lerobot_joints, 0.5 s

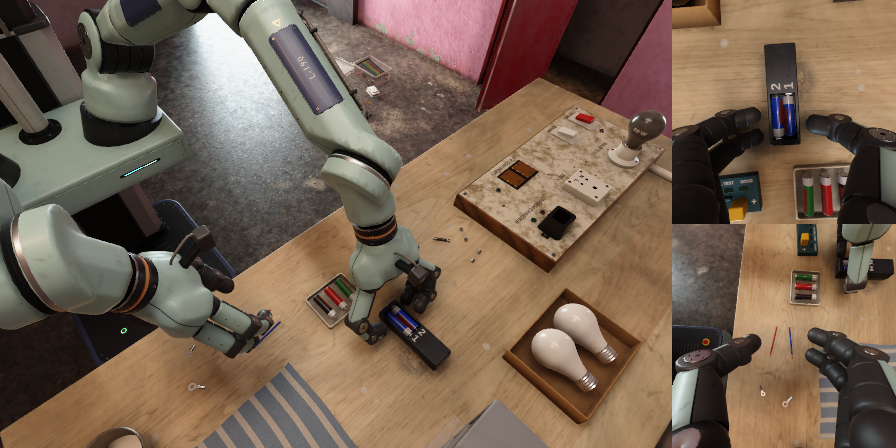R joints -30 55 -19 66 9 71 -15, 692 104 109, 0 49 -87, 100 0 0, 60, tips 0 -42 177, 15 40 178, -15 41 178. L joints 2 52 -4 66 -34 47 84, 834 301 21, 38 0 -93, 0 -100 0, 53, tips 0 38 162, 15 -37 163, -15 -37 164. Torso joints 405. Camera 984 43 625, -47 40 -78, 65 76 0
{"right_j1.pos": -29.9, "right_j2.pos": 54.9, "right_j3.pos": -19.4, "right_j4.pos": 66.4, "right_j5.pos": 8.7, "right_j6.pos": 70.9, "right_j7.pos": -15.0, "right_grip.pos": 40, "right_thumb_x.pos": 0.0, "right_thumb_y.pos": -42.1, "right_thumb_z.pos": 176.9, "right_index_x.pos": 15.2, "right_index_y.pos": 40.2, "right_index_z.pos": 177.9, "right_middle_x.pos": -15.2, "right_middle_y.pos": 41.1, "right_middle_z.pos": 178.3, "left_j1.pos": 2.0, "left_j2.pos": 51.8, "left_j3.pos": -4.2, "left_j4.pos": 65.8, "left_j5.pos": -33.7, "left_j6.pos": 46.6, "left_j7.pos": 83.7, "left_grip.pos": 35, "left_thumb_x.pos": 0.0, "left_thumb_y.pos": 38.2, "left_thumb_z.pos": 161.6, "left_index_x.pos": 15.2, "left_index_y.pos": -36.8, "left_index_z.pos": 163.2, "left_middle_x.pos": -15.2, "left_middle_y.pos": -37.4, "left_middle_z.pos": 164.0, "t1.pos": 405.5}

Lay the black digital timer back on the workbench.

{"right_j1.pos": -29.9, "right_j2.pos": 54.9, "right_j3.pos": -19.4, "right_j4.pos": 66.3, "right_j5.pos": 8.7, "right_j6.pos": 71.0, "right_j7.pos": -15.0, "right_grip.pos": 40, "right_thumb_x.pos": 0.0, "right_thumb_y.pos": -42.2, "right_thumb_z.pos": 176.5, "right_index_x.pos": 15.2, "right_index_y.pos": 40.4, "right_index_z.pos": 177.8, "right_middle_x.pos": -15.2, "right_middle_y.pos": 40.9, "right_middle_z.pos": 178.4, "left_j1.pos": -0.1, "left_j2.pos": 43.8, "left_j3.pos": -3.4, "left_j4.pos": 68.1, "left_j5.pos": -35.7, "left_j6.pos": 54.1, "left_j7.pos": 81.5, "left_grip.pos": 34, "left_thumb_x.pos": 0.0, "left_thumb_y.pos": 38.5, "left_thumb_z.pos": 160.9, "left_index_x.pos": 15.2, "left_index_y.pos": -37.1, "left_index_z.pos": 162.7, "left_middle_x.pos": -15.2, "left_middle_y.pos": -36.4, "left_middle_z.pos": 163.0, "t1.pos": 405.6}
